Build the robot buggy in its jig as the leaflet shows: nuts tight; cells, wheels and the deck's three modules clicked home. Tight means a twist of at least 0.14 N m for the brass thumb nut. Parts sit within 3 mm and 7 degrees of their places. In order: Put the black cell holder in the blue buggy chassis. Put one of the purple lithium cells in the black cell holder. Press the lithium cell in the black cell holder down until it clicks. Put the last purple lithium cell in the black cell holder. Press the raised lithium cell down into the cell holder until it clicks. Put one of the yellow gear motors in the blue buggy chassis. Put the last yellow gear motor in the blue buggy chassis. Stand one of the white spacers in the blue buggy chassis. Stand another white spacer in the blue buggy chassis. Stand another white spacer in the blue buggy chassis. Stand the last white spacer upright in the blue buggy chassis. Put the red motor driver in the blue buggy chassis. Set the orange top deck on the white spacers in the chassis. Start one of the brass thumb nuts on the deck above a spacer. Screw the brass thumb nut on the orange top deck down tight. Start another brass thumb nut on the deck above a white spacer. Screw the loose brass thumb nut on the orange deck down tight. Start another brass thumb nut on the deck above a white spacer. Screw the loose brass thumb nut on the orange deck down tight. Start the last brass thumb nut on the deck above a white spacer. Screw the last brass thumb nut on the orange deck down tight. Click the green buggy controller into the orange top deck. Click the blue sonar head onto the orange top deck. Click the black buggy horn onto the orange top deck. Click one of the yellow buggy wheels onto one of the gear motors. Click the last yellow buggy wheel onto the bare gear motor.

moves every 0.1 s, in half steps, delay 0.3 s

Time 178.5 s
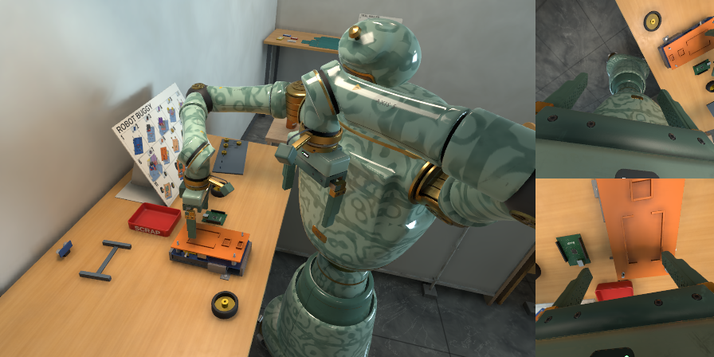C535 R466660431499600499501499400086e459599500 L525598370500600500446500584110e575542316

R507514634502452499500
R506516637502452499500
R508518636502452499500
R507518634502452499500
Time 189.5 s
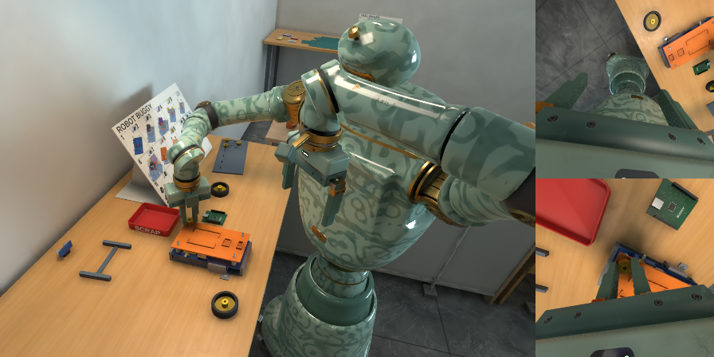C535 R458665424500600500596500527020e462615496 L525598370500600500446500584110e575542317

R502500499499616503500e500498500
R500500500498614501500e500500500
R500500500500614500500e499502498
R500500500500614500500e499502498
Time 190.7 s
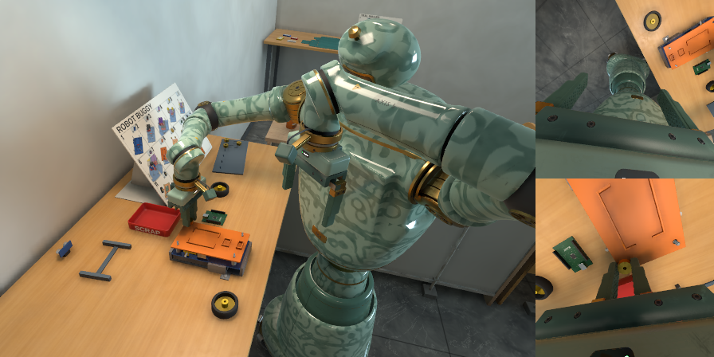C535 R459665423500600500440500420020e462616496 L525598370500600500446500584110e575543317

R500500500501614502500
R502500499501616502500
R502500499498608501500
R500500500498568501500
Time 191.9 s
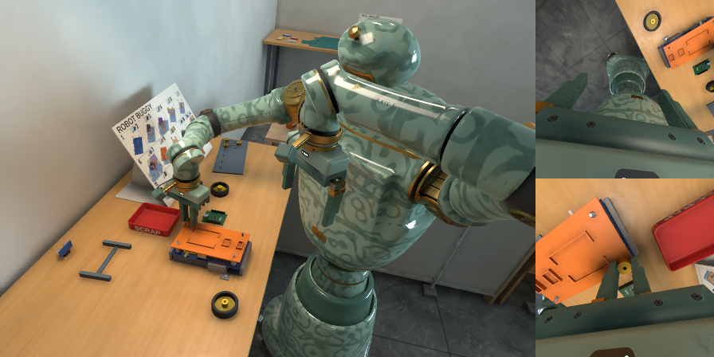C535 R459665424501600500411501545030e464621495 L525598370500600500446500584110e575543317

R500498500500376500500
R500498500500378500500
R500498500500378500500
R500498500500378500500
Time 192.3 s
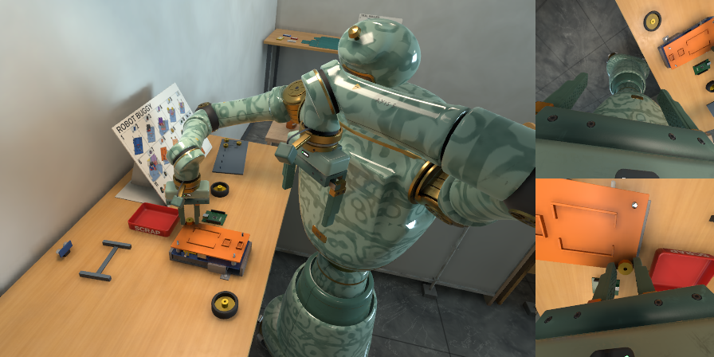C535 R459665423500600500407500464027e461614496 L525598370500600500446500584110e575543317

R501498502500378500500
R503498501500376500500
R502498499500376500500
R500500500500378500500
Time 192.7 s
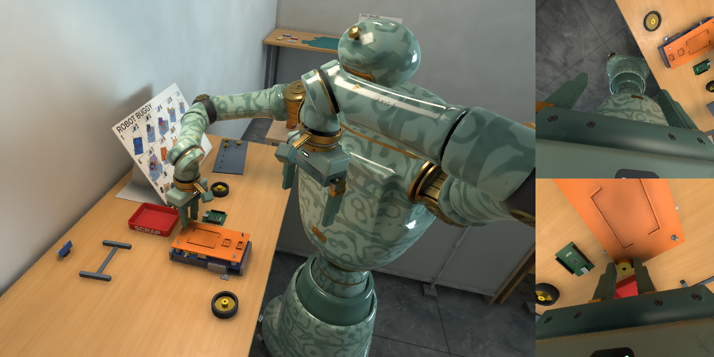C535 R458665423500600500469500405027e460608496 L525598370500600500446500584110e575542317

R500500500500378500500
R500498500500378500500
R502498499500378500500
R503498501500378500500
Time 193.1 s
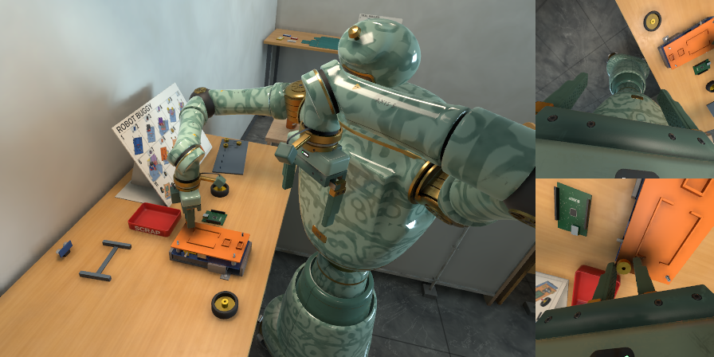C535 R459665424500600500554500416027e458603496 L525598370500600500446500584110e575543317

R501498502500378500500
R500498500500376500500
R500500500500376500500
R502500499500378500500
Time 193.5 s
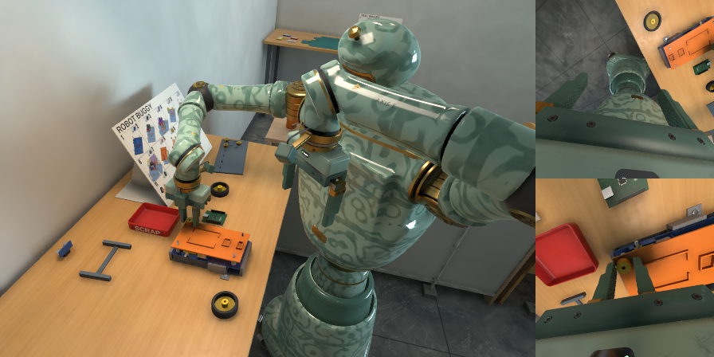C535 R459665424500600500599500488027e457598496 L525598370500600500446500584110e575542317

R502498499500378500500
R500498500500376500500
R501500502500378500500
R501500502500378500500
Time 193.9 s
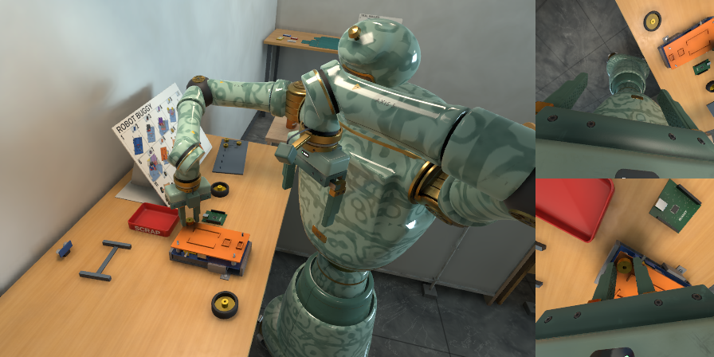C535 R459665423500600500572500570027e457594495 L525598370500600500446500584110e575543317

R502498499500376500500
R502498499500376500500
R500500500501378502500
R500500500501386502500
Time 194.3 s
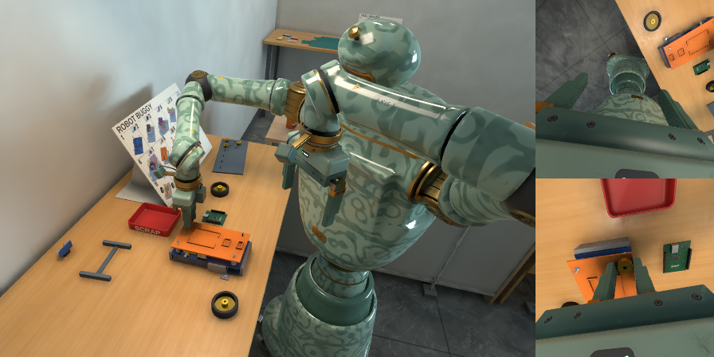C535 R459665424500600499492501600027e457589494 L525598370500600500446500584110e575543317

R500498500500424500500
hold
hold
hold
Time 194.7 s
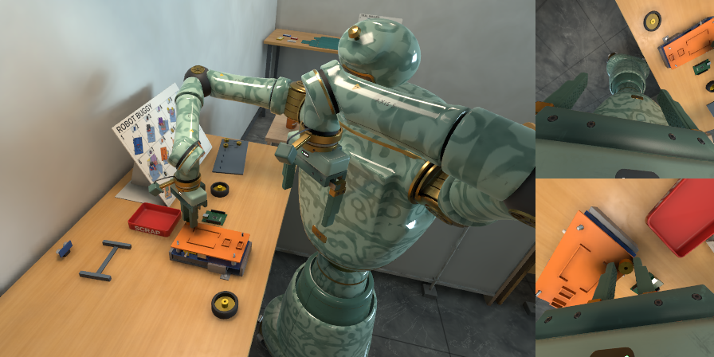C535 R459665423500600500421500561027e456586493 L525598370500600500446500584110e575542317

R502500499500550500486
R502500499500598500500
R504500500502622499500
R504498500500622500500
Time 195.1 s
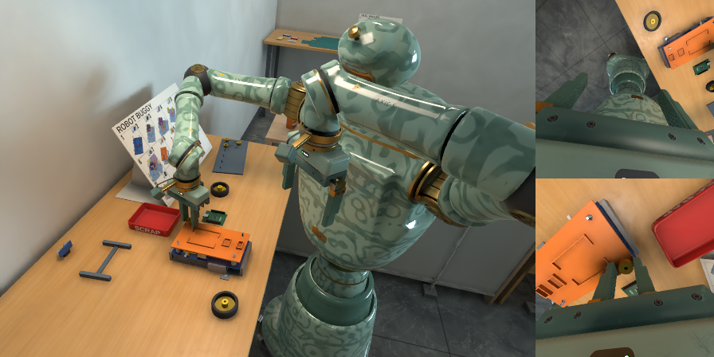C535 R458665423500600499425500566020e456586493 L525598370500600500446500584110e575542317

R504500500499624498492
R504500500499624498500e502516504
R504498500499626498500
R504498498500624500500
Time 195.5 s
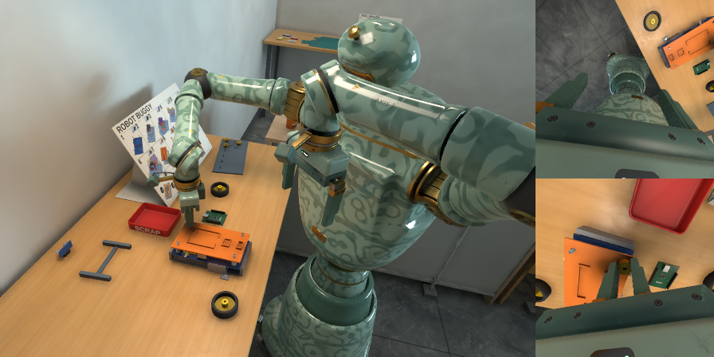C535 R458665424499600500491500600019e457591494 L525598370500600500446500584110e575543317

R504498498500624500500
R504500498498622501500
R504500498498624501500
R504498498498624501500
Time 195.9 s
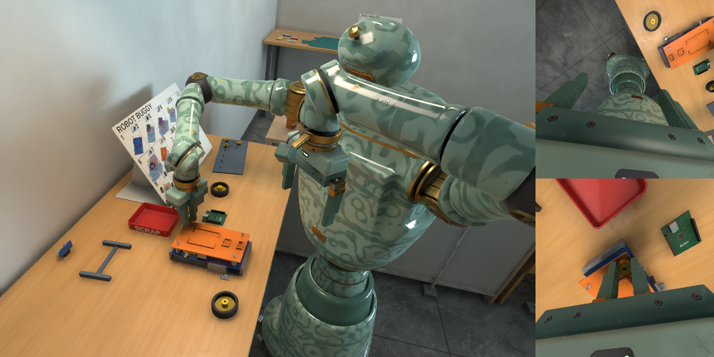C535 R458665424500600501572500569019e457594495 L525598370500600500446500584110e575542317

R504498498498626501500
R502498499498624501500
R502500499498624501500
R502500499498624501500
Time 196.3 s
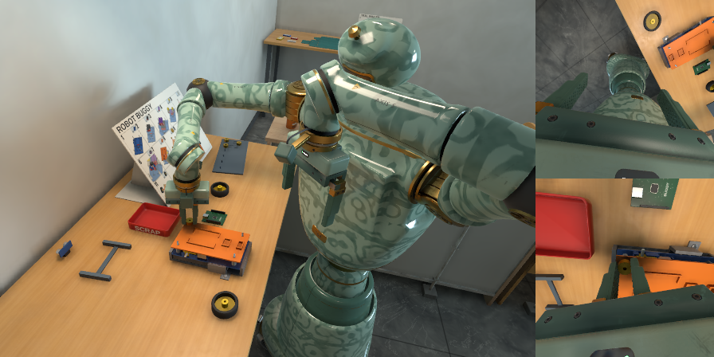C535 R458665424500600501599500489019e458599495 L525598370500600500446500584110e575542317

R502498499498622501500
R502498499498622501500
R500498500500622500500
R500498500500622500500
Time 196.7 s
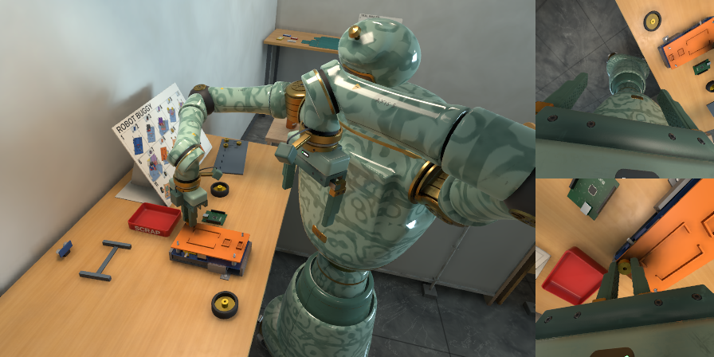C535 R459665424500600500553500415019e459604496 L525598370500600500446500584110e575542317

R500500500500624500500
R502500499500622500500
R502498499500622500500
R503498501498622501500
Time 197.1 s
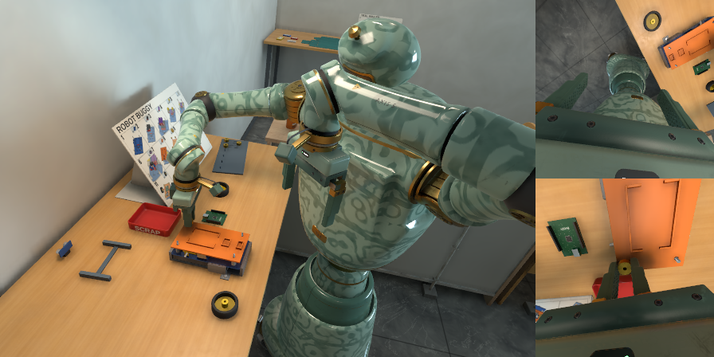C535 R458665424500600500468500405019e460610496 L525598370500600500446500584110e575542317

R503498501498622501500
R500500500500624500500
R500500500500622500500
R502500499500614500500
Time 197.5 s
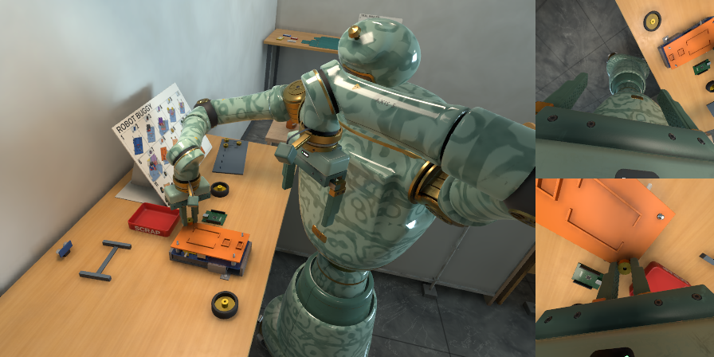C535 R459665424500600500407500465019e462616496 L525598370500600500446500584110e575542317

R502498499500574500500
hold
hold
hold
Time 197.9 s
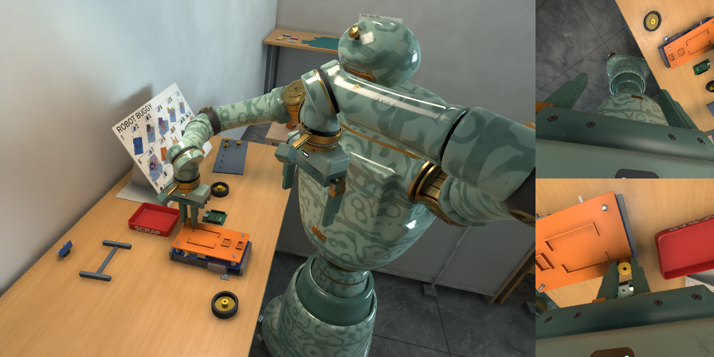C535 R458665424501600500411501545019e464621495 L525598370500600500446500584110e575542317

R503498501500450500510
R503498501500402500508
R500498500500380500500
R500500500500376500500
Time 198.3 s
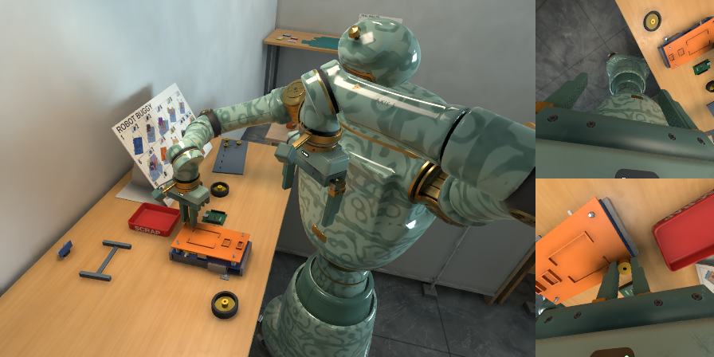C535 R458665424501600500412501547020e464621495 L525598370500600500446500584110e575542317

R500500500500376500500
R501498502500378500500
R500498500500378500500
R502498499500378500500
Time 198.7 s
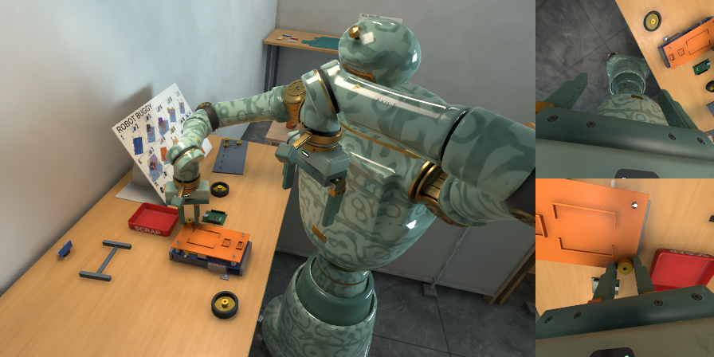C535 R459665423500600500407501464027e461614496 L525598370500600500446500584110e575542317

R502500499500378500500
R502498499500376500500
R500498500500378500500
R500498500500376500500
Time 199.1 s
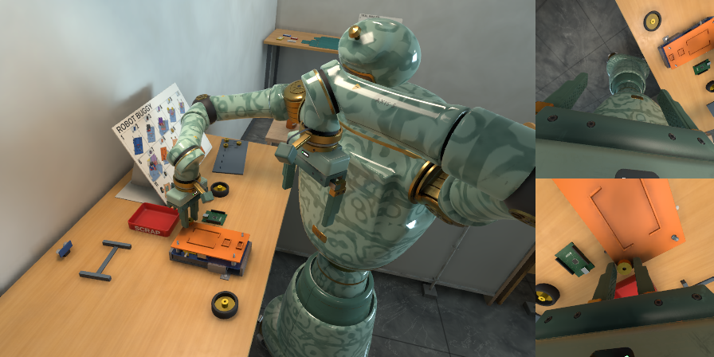C535 R459665423500600500480500402027e460608496 L525598370500600500446500584110e575542317

R501500502500378500500
R501498502500378500500
R502498499500378500500
R502498499500378500500
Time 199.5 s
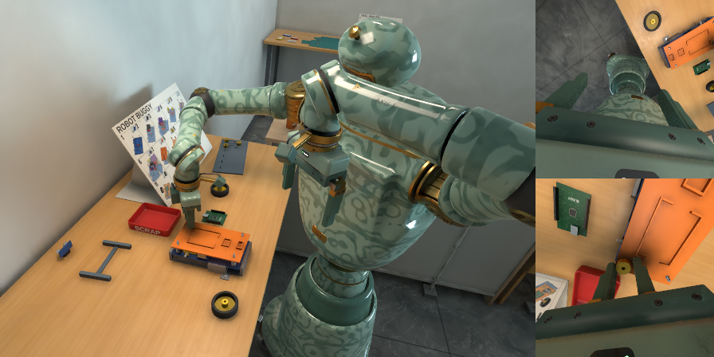C535 R459665423500600500554500416027e458603496 L525598370500600500446500584110e575542317

R502498499500378500500
R500498500500378500500
R500500500500376500500
R501500502500376500500
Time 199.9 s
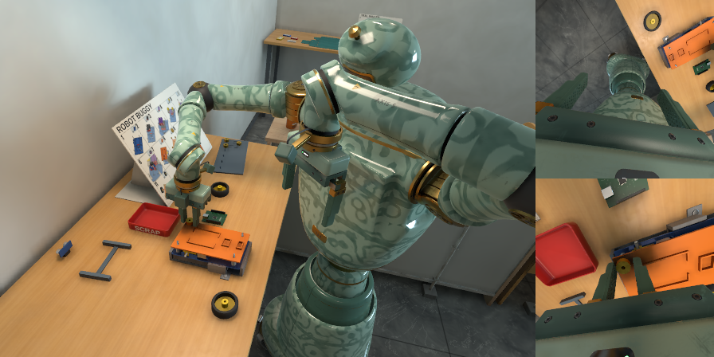C535 R459665423500600500599500488027e457598495 L525598370500600500446500584110e575542317

R503498501500378500500
R502498499500378500500
R502498499500378500500
R500500500500376500500
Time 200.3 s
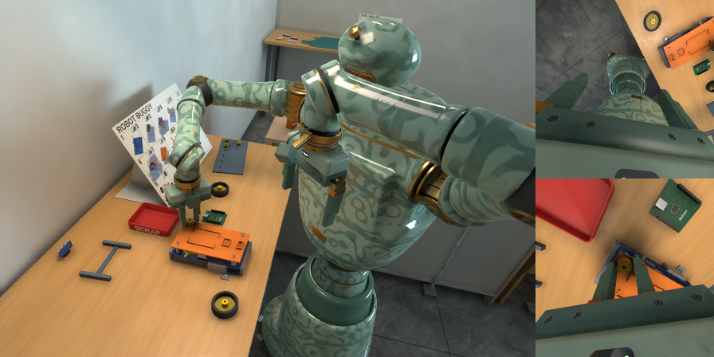C535 R459665424500600500564500577027e457593495 L525598370500600500446500584110e575542317

R500498500500378500500
R500498500500378500500
R500500500501378502500
R503500501501386502500
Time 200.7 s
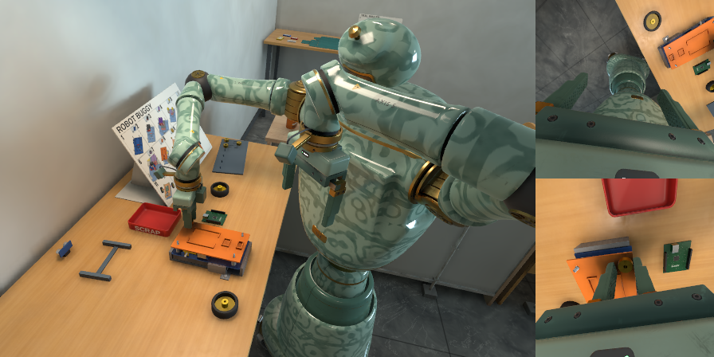C535 R459665423500600499491501600027e457589494 L525598370500600500446500584110e575542317

R501498502500426500500
R501498502
hold
hold
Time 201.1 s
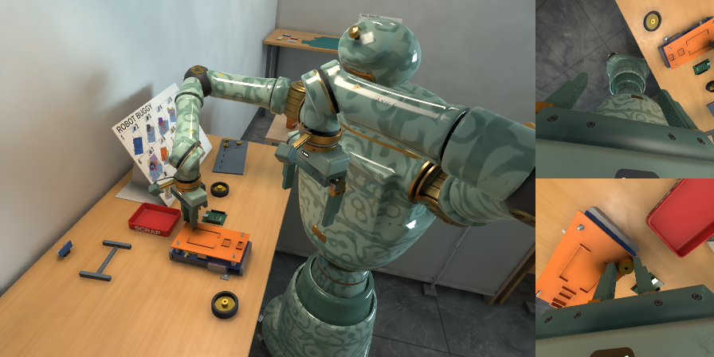C535 R459665423500600500421500561027e456586492 L525598370500600500446500584110e575542317

R502500499500550500486
R502500499500598500500
R502500499500622500500
R504498498500622500500e500514500
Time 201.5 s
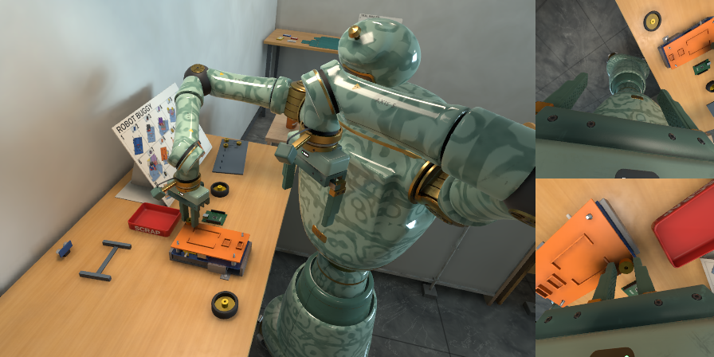C535 R459665424500600500419501559027e456586493 L525598370500600500446500584110e575542317

R504498498499624498500
R502500499499624498492
R502498499500624500500
R502498499500622500500
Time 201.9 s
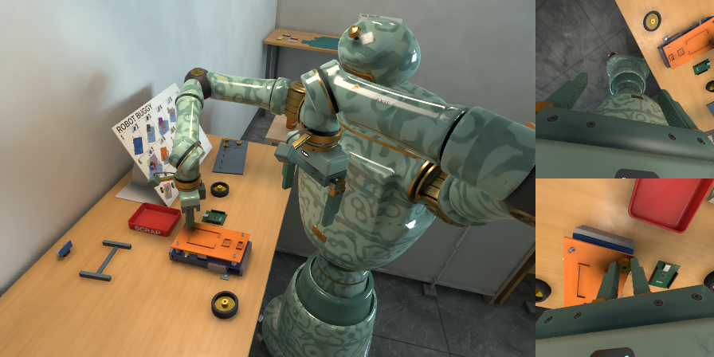C535 R458665424500600500492500600019e457590494 L525598370500600500446500584110e575543317

R502500499500620500500
R502500499498624501500
R502498499498624501500
R503498501498624501500
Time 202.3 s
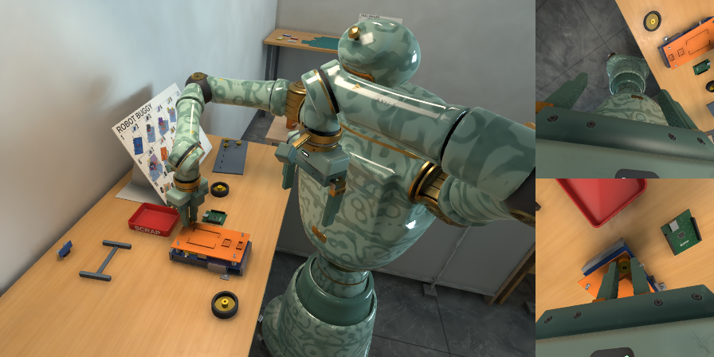C535 R458665423500600500572500569019e457594494 L525598370500600500446500584110e575543317

R503500501500624500500
R503500501500622500500
R502498499500620500500
R504498500500622500500
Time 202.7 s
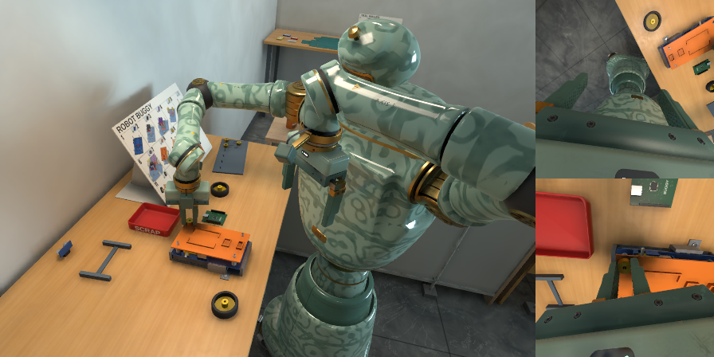C535 R458665423500600500599500487019e458599496 L525598370500600500446500584110e575543317

R504500500500624500500
R504500500498622501500
R504500500498624501500
R504498500499624498500
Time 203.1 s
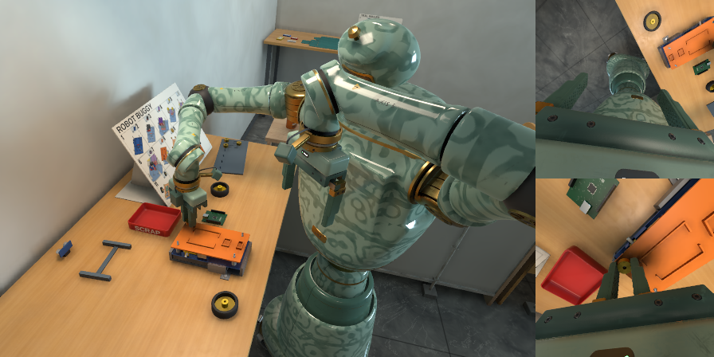C535 R458665423499600500554501416019e458604496 L524598370500600500446500584110e575543317

R504498500499624498500
R504498500499622498500
R504500500500622500500
R504500498498624501500
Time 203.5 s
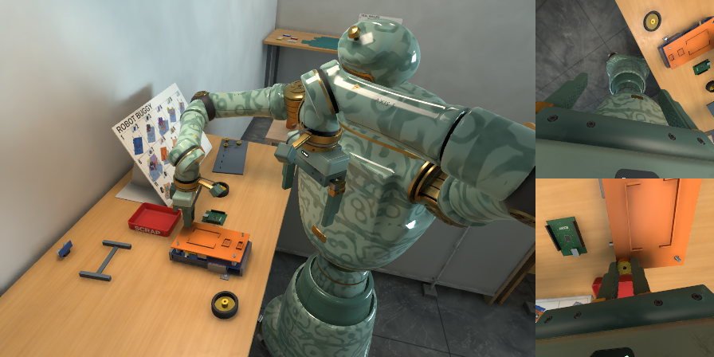C535 R458665424500600500468500405019e460610496 L524598370500600500446500584110e575543317

R504498498498624501500
R504498498498622501500
R504500498498622501500
R502500499498614501500
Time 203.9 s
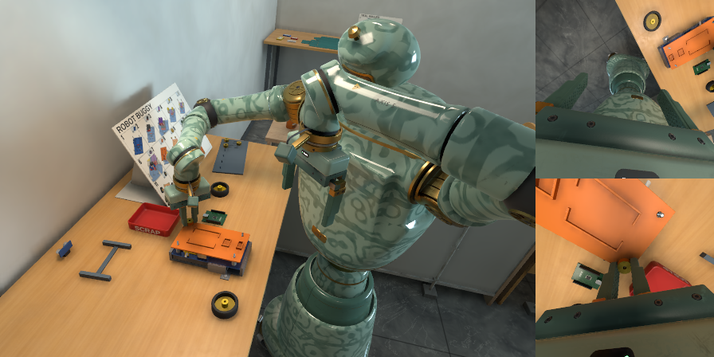C535 R458665424500600501406500465019e462616496 L525598370500600500446500584110e575543317

R502500499498572501500
R502498499500528500500
hold
hold
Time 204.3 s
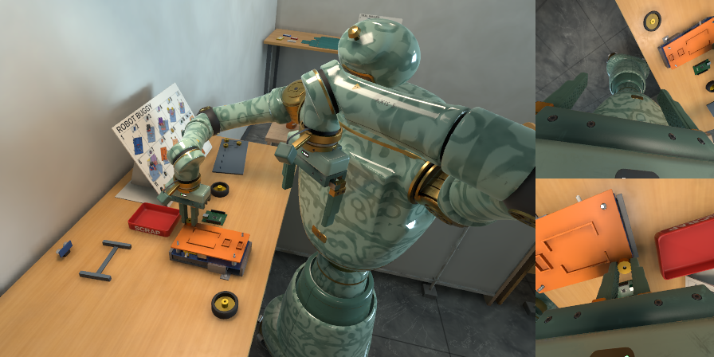C535 R459665424500600500411500545019e464621495 L525598370500600500446500584110e575543317

R502498499500452500510
R502498499500402500508
R500498500500380500500
R500500500500376500500
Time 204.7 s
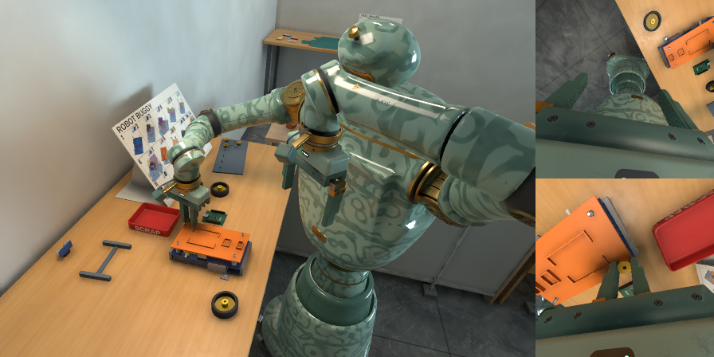C535 R459665424500600500412500547022e463620495 L525598370500600500446500584110e575543317

R500500500502376499500
R501498502502378499500
R500498500500378500500
R502498499499378498500
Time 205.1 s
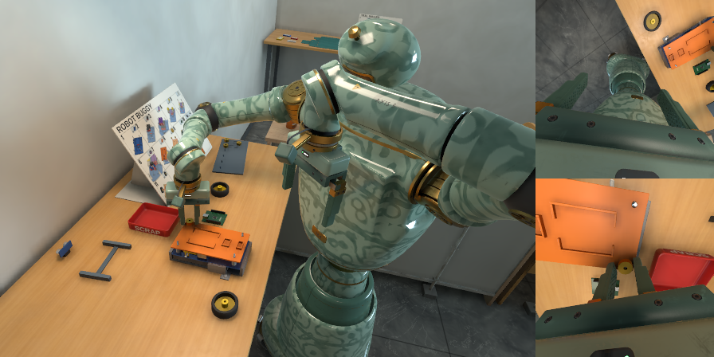C535 R459665423500600500407500464027e461614496 L525598370500600500446500584110e575543317

R502498499502376499500
R500498500500378500500
R503500501500376500500
R503500501500378500500
